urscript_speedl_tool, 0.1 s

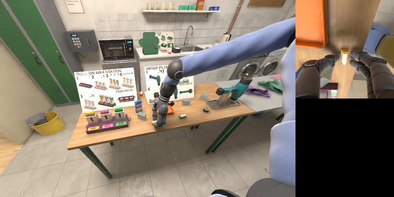R 52 531 415, -22 97 -10, 27 -4 -96, 29, tips 0 -26 176, 15 26 177, -15 26 177. Base. Head -8 39. Camera 559, 0 63 78, 100 0 0

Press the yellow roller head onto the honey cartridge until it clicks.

speedl(in_tool([0.000, -0.005, -0.002, 0.00, 0.00, 0.00]), a=5)
rq_move(239)
set_thumb([0.000, 0.085, -0.032])
set_index([0.000, -0.067, -0.023])
set_middle([0.000, -0.067, -0.023])
set_base([0.000, 0.000, 0.00])
set_head([0.00, 0.00])
